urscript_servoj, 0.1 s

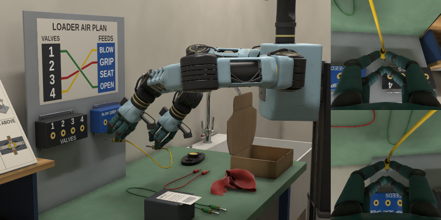R joints 95 19 -113 112 54 -91 37, 475 -78 1079, 55 -28 -78, 46 89 0, 6, tips 18 -8 130, 19 14 130, -19 5 130, -19 -5 130. L joints 92 39 -101 104 55 -57 -29, 587 82 1135, 60 -20 -77, 31 95 0, 6, tips 18 5 130, 19 -17 130, -19 -5 130, -19 5 130. Torso joints 864. Base. Camera 249 1607 1444, 11 -98 -15, -99 -11 0
servoj([1.6564, 0.3316, -1.9659, 1.9610, 0.9372, -1.5798, 0.6436]) # right
rq_move(242) # right
set_thumb([0.018, -0.008, 0.130]) # right
set_index([0.019, 0.014, 0.130]) # right
set_middle([-0.019, 0.005, 0.130]) # right
set_ring([-0.019, -0.005, 0.130]) # right
servoj([1.6104, 0.6746, -1.7569, 1.8235, 0.9604, -0.9921, -0.5148]) # left
rq_move(241) # left
set_thumb([0.018, 0.005, 0.130]) # left
set_index([0.019, -0.017, 0.130]) # left
set_middle([-0.019, -0.005, 0.130]) # left
set_ring([-0.019, 0.005, 0.130]) # left
set_torso([0.864])
set_base([0.000, 0.000, 0.0000])

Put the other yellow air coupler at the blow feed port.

servoj([1.7212, 0.2477, -1.8677, 1.8003, 1.0383, -1.5664, 0.4717]) # right
rq_move(255) # right
set_thumb([0.018, 0.004, 0.124]) # right
set_index([0.020, -0.007, 0.121]) # right
set_middle([-0.019, -0.012, 0.120]) # right
set_ring([-0.019, 0.012, 0.120]) # right
servoj([1.6535, 0.6411, -1.7490, 1.6440, 1.1333, -0.8953, -0.7575]) # left
rq_move(255) # left
set_thumb([0.018, -0.004, 0.126]) # left
set_index([0.023, 0.001, 0.123]) # left
set_middle([-0.019, 0.009, 0.122]) # left
set_ring([-0.019, -0.009, 0.122]) # left
set_torso([0.860])
set_base([0.000, 0.000, 0.0002])
